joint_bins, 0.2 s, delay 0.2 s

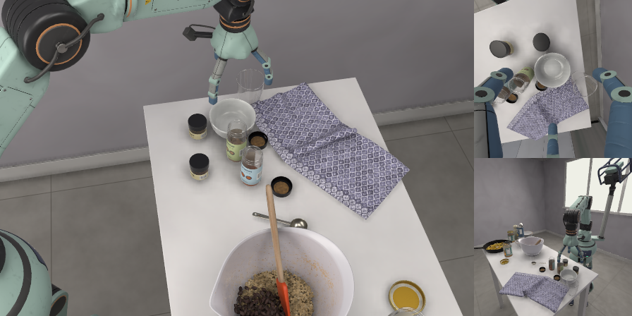R joints 21 36 62 3 75 -22, 563 -218 1077, 0 0 -100, 100 -1 0, 134, tips 0 -75 147, 65 37 146, -65 37 147. Torso joints 284. Camera -127 -660 1924, 49 30 -81, 55 -83 2

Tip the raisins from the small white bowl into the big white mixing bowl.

done
